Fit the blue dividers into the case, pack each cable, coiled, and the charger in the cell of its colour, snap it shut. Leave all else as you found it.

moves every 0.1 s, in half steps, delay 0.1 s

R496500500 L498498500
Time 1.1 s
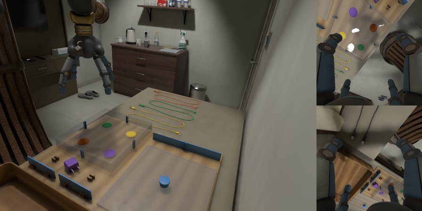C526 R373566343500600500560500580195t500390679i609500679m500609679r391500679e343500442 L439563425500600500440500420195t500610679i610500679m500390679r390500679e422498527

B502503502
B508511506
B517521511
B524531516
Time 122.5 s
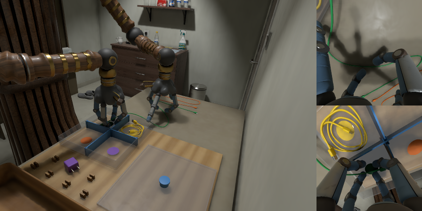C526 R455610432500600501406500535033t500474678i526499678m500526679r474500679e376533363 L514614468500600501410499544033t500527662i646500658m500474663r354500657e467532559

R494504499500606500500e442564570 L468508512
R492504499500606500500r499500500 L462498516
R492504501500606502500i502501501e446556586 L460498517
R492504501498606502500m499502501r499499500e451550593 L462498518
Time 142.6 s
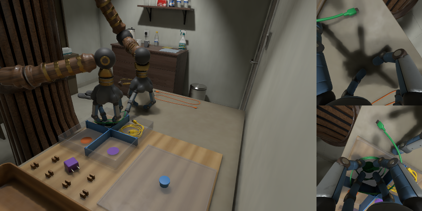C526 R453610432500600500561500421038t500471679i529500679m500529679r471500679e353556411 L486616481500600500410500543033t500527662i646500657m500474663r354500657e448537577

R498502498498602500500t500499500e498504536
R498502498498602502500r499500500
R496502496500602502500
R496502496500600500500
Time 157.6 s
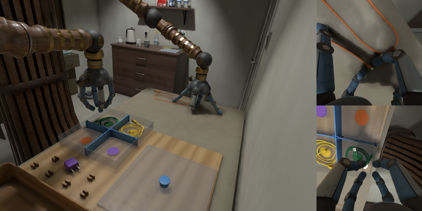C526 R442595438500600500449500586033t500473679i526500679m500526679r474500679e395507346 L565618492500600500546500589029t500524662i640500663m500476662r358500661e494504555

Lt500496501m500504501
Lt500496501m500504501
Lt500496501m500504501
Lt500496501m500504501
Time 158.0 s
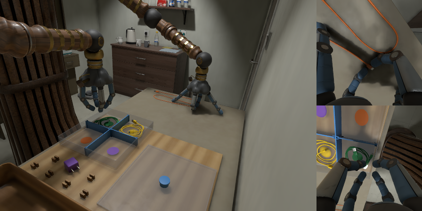C526 R442595438500600500449500586033t500473679i526500679m500526679r474500679e395507346 L565618492500600500546500589017t500518662i641500662m500482662r354500658e494504556

Lt500496501m500504501
Lt500496501m500504501
Lt500496501m500504501
Lt500501500m499500500
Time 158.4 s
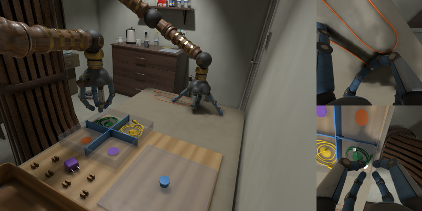C526 R442595437500600500449500586033t500473679i526500679m500526679r474500679e395507346 L565618492500600500546500589007t500513662i641500662m500486662r354500657e494504556

Lt500499498i503500497m500503497r503500502
Li499500501m500504497r507500506
Lt500498499i496500503r508500506
Li494500504m500503499r508500506
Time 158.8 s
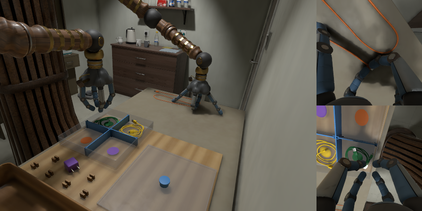C526 R442595437500600500449500586033t500473679i526500679m500526679r474500679e395507346 L565618492500600500546500589006t500513661i640500663m500487661r358500661e494504555

Li494500505r508500506
hold
Li495500504r508500506
R504498486500498500500 L498498500e505494495
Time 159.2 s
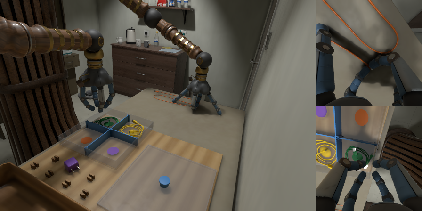C526 R442595438500600500449500586033t500473679i526500679m500526679r474500679e395507346 L565618492499600500546500589006t500513662i638500665m500487662r361500663e494504555

R514492463500494500500 L498488500
R528486437500492500500 L498476500t500498499i495500504m500503498r508500506
R538482414502490500500 L496468500r508500505
R544478402502486500500 L496452500r508500505
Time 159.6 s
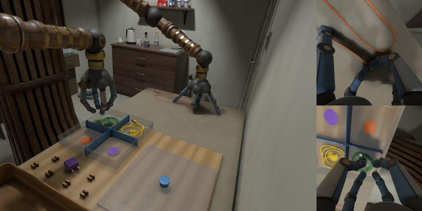C526 R448593425500600500444500583033t500474679i526500679m500526679r474500679e392499340 L565614492500600500546500589005t500512662i632500669m500488662r370500670e494502558

R544478396500486500500 L496430500
R544478398500486500500 L489418495500504500500r506500503e513464526
R546478399500486498500 L472420485500510500500e511464525
R546478397500486498500 L447436470500520502500e506476519
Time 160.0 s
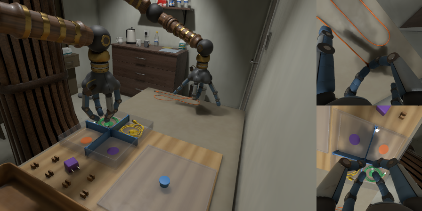C526 R458588402500600501435500576033t500474679i526500679m500526679r474500679e388487331 L562598490501600500549500587005t500512662i632500669m500488662r378500674e496495566

R546478397500486500500 L417462452500532502500e501490512
R546478399498488500500 L395484437500540502500
R546478399498488500500 L389494435500542502500
R546478399500486498500 L389496437500542502500e504504484
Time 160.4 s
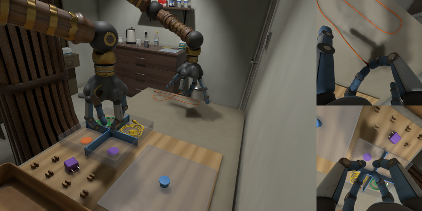C526 R468583380500600500428499569033t500474679i526500679m500526679r474500679e385477327 L542593478501600499571500571005t500512662i632500669m500488662r378500674e495495569

R546478399500486498500 L389496437502542502500e509500475
R546478399498486500500 L391496437500542500500e510502467
R546478401498486500500 L391496435500542502500e510504463
R541480410500488498500 L391496437500542502500e511504455
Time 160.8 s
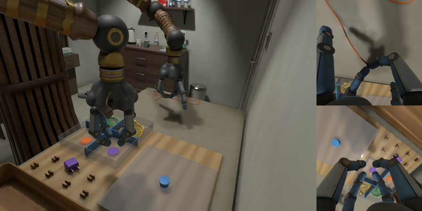C526 R479579357499600501420499560033t500474679i526500679m500526679r474500679e386471325 L518592465501600500590499545005t500512662i632500669m500488662r378500674e497495564

R533482427500492498500 L391496437500540502500e512504449
R520488452498494498500 L391494437500540502500
R508494481 L390494439500542502500
L390494439500542500500
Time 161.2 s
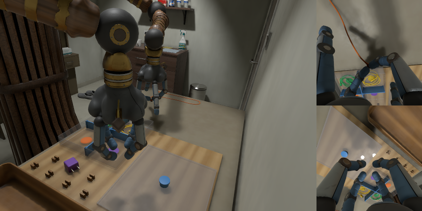C526 R484576346500600501418499557033t500474679i526500679m500526679r474500679e387470325 L494591451500600500599500514005t500512662i632500669m500488662r378500674e499495552

L392496439500540500500
L392496439500540502500
L390496439500542502500
L393496435498540502500e499502403
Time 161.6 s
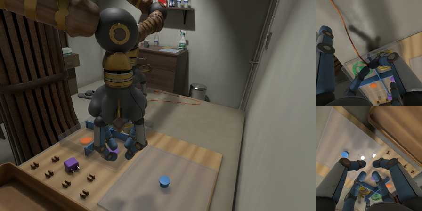C526 R484576346501600501418500557033t500474679i526500679m500526679r474500679e387470325 L470591437500600500598500483005t500512662i632500669m500488662r378500674e500497534

L395498431498538502500e492502396
L404500424500532500500
L415504414500522500500
L429508403498512502500
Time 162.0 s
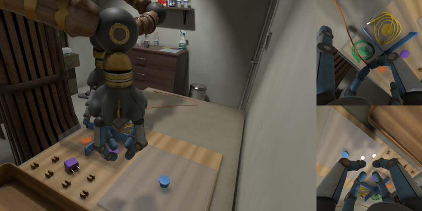C526 R484576346501600501418500557033t500474679i526500679m500526679r474500679e387470325 L449591420500600501592500460005t500512662i632500669m500488662r378500674e496498510

L438510394498506502500
L448512393
L453514400e449504399
L463518419
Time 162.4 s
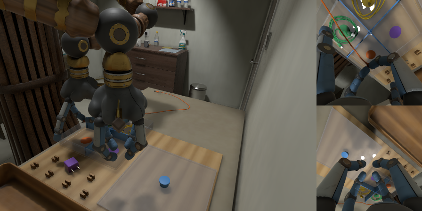C526 R484577346501600501418500557033t500474679i526500679m500526679r474500679e387470325 L438594400499600501590501457005t500512662i632500669m500488662r378500674e488501491

L478526449
L490536479
L498540496
L504532500
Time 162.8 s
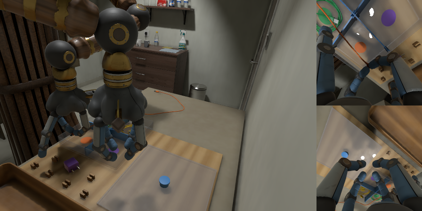C526 R484576346501600501418500557033t500474679i526500679m500526679r474500679e387470325 L433601389499600501590501457005t500512662i632500669m500488662r378500674e479503479

L502516502
L500502502m500502499
Lt500499500m500501500
Lt500501500m500499500
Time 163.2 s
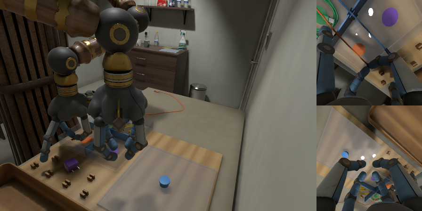C526 R484576346501600501418500557033t500474679i526500679m500526679r474500679e387470325 L433604389499600500590501457005t500512662i632500669m500488662r378500674e478505480

Lt500502500m500498500
Lt500503500m500497500
Lt500508500i506500496m500493500r490500494
Lt500513501i508500494m500487501r484500490
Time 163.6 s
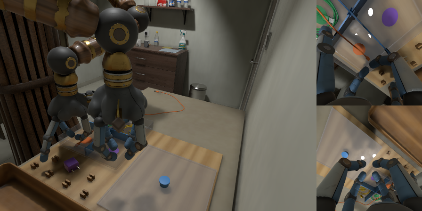C526 R484576346501600501418500557033t500474679i526500679m500526679r474500679e387470325 L433604389499600500591501457012t500516662i633500668m500485662r377500673e478505480

Li511500491m500489501r481500488
Li509500492r486500490
Li505500496r491500493
Li505500496
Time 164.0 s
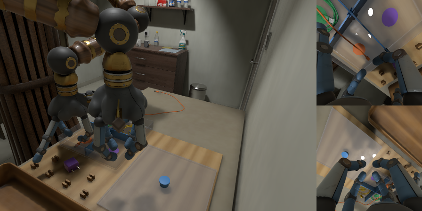C526 R484576346501600501418500557033t500474679i526500679m500526679r474500679e387470325 L433604389499600500591501458033t500527663i641500662m500474663r358500661e478505480

Lr495500496
Li504500496r498500498
hold
L500486504r498500498
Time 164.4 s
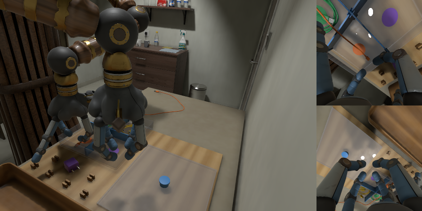C526 R484576346501600501418500557033t500474679i526500679m500526679r474500679e387470325 L433604389499600500591501458033t500527663i645500658m500474663r357500660e478505480

L501460506
R491500511500494500500 L511450523r496500496
R474504531500484500500 L531464558e542482551
R458510553500474500500 L550482588500500500500e551488578
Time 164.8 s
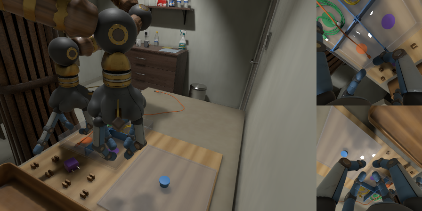C526 R481577348501600501415500552033t500474679i526500679m500526679r474500679e386470325 L437596395500600500591500458033t500527663i646500657m500474663r357500660e484502486

R441516572498464500500 L561492602r496500496e551494597
R430520582500458500500 L562500606e544496602
R428520584500456502500 L562502606e540490603
R428520582500456502500 L560502606r497500497
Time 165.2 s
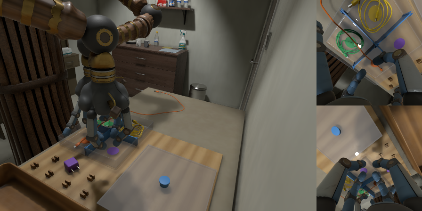C526 R468581365500600500403500524033t500474679i526500679m500526679r474500679e381470323 L450595417500600499591500458033t500527663i646500657m500474663r357500660e495500509

R428522584502456500500 L562502606
R428524584502458500500 L562502606502498500500
R428528582500460502500 L560502606
R430534580500462502500e515512508 L555502595r497500497
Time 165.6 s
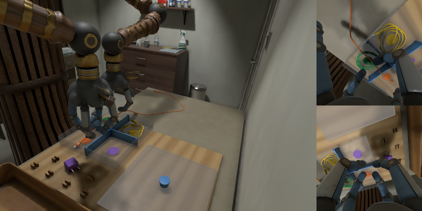C526 R452587383500600500400500492033t500474679i526500679m500526679r474500679e379473323 L464596439500600499591500458033t500527663i646500657m500474663r358500661e500496534

R434538579502464502500e517518510 L545502578
R442536570502468500500 L530500552
R454530553500476500500 L513500524r497500497
R468520534500486500500
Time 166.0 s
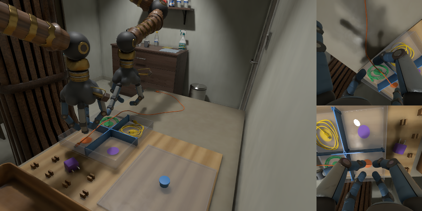C526 R440595398500600500405500468033t500474679i526500679m500526679r474500679e382477325 L471596451499600499591500458033t500527663i646500657m500474663r359500662e501493546

Lr497500497
R496500504500498500500 Lr497500497
L498498502r497500497
Lr497500497
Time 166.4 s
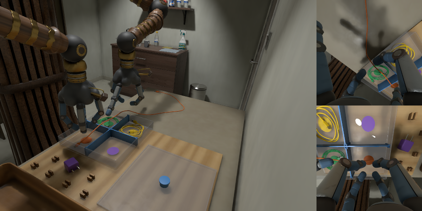C526 R438596400500600500406500466033t500474679i526500679m500526679r474500679e383478326 L471596451500600500591500458033t500527663i646500657m500474663r361500664e501493545

R500498500 Lr497500497
hold
R502498502 L500500504r495500496
hold
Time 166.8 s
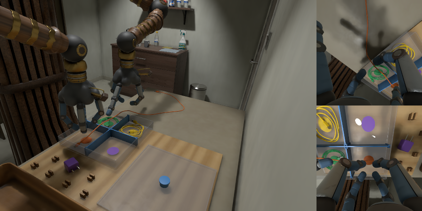C526 R439596400500600500406500466033t500474679i526500679m500526679r474500679e383478326 L471596451500600500591500458033t500527663i646500657m500474663r363500665e501493546

hold
Lr495500496
Lr495500496
R500502502 L500500500t500502500m500497500
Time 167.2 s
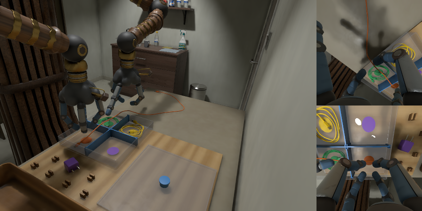C526 R439596400500600500406500466033t500474679i526500679m500526679r474500679e383478326 L471596451500600500591500458033t500527663i646500657m500474663r356500660e501493546

R504518504500502500500 L502518500t500507501m500492501
R509538507 L504536500t500510506m500487509r498500498
R507546505500502500500 L504546500t500515514m500485515
R504542504 L502546500t500516514m500484513
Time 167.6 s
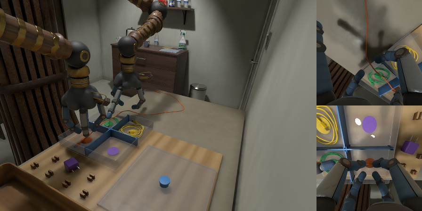C526 R440603400500600500406500467033t500474679i526500679m500526679r474500679e385483328 L472603451499600500591501458057t500537670i646500657m500461671r356500659e500496545

R500538502 L500544502t500516508m500484507
R498536502500504500500 L498540502t500510503
R496522502500540500500 L496524502m500493501
R496508502500582500500e439568509 L498508502t500503500
